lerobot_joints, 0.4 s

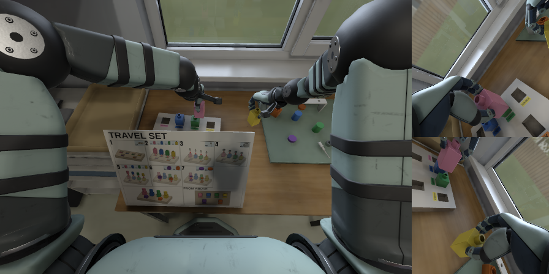R joints 137 -8 -21 106 -37 3 -19, 550 -193 913, 0 0 -100, 90 43 0, 30, tips 12 16 104, 20 59 105, 6 59 105, -9 36 47. L joints 133 3 44 99 40 0 -3, 555 27 947, 0 0 -100, -99 12 0, 31, tips 13 -17 104, 20 -60 105, 5 -60 105, -8 -35 47. Torso joints 680. Base. Head 0 57. Camera 124 1 1400, 54 0 -84, 0 -100 0
{"right_j1.pos": 136.7, "right_j2.pos": -7.8, "right_j3.pos": -20.7, "right_j4.pos": 105.8, "right_j5.pos": -36.6, "right_j6.pos": 3.1, "right_j7.pos": -19.4, "right_grip.pos": 38, "right_thumb_x.pos": 12.4, "right_thumb_y.pos": 15.5, "right_thumb_z.pos": 104.4, "right_index_x.pos": 20.3, "right_index_y.pos": 58.7, "right_index_z.pos": 104.9, "right_middle_x.pos": 5.8, "right_middle_y.pos": 58.5, "right_middle_z.pos": 105.4, "right_ring_x.pos": -8.5, "right_ring_y.pos": 35.5, "right_ring_z.pos": 47.2, "left_j1.pos": 132.8, "left_j2.pos": 3.0, "left_j3.pos": 43.8, "left_j4.pos": 98.6, "left_j5.pos": 40.0, "left_j6.pos": 0.4, "left_j7.pos": -2.6, "left_grip.pos": 38, "left_thumb_x.pos": 13.1, "left_thumb_y.pos": -16.6, "left_thumb_z.pos": 104.4, "left_index_x.pos": 19.7, "left_index_y.pos": -59.8, "left_index_z.pos": 105.1, "left_middle_x.pos": 5.2, "left_middle_y.pos": -59.7, "left_middle_z.pos": 105.2, "left_ring_x.pos": -8.2, "left_ring_y.pos": -35.4, "left_ring_z.pos": 47.4, "t1.pos": 680.4, "forward.pos": 0.0, "left.pos": 0.0, "turn_left.pos": 0.0, "pan.pos": 0.0, "tilt.pos": 57.3}

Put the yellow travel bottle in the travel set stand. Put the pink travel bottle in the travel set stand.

{"right_j1.pos": 134.7, "right_j2.pos": -8.0, "right_j3.pos": -19.2, "right_j4.pos": 101.8, "right_j5.pos": -40.1, "right_j6.pos": 0.0, "right_j7.pos": -24.4, "right_grip.pos": 20, "right_thumb_x.pos": 14.4, "right_thumb_y.pos": 37.8, "right_thumb_z.pos": 98.8, "right_index_x.pos": 19.0, "right_index_y.pos": 49.3, "right_index_z.pos": 102.7, "right_middle_x.pos": 5.0, "right_middle_y.pos": 45.9, "right_middle_z.pos": 100.6, "right_ring_x.pos": -8.5, "right_ring_y.pos": 35.1, "right_ring_z.pos": 47.9, "left_j1.pos": 133.2, "left_j2.pos": 6.7, "left_j3.pos": 41.6, "left_j4.pos": 99.6, "left_j5.pos": 38.1, "left_j6.pos": 0.9, "left_j7.pos": -5.7, "left_grip.pos": 19, "left_thumb_x.pos": 14.9, "left_thumb_y.pos": -38.5, "left_thumb_z.pos": 98.4, "left_index_x.pos": 18.5, "left_index_y.pos": -48.1, "left_index_z.pos": 102.3, "left_middle_x.pos": 5.0, "left_middle_y.pos": -49.1, "left_middle_z.pos": 101.2, "left_ring_x.pos": -8.2, "left_ring_y.pos": -35.0, "left_ring_z.pos": 47.4, "t1.pos": 680.4, "forward.pos": 0.0, "left.pos": 0.0, "turn_left.pos": 0.0, "pan.pos": -0.1, "tilt.pos": 57.3}
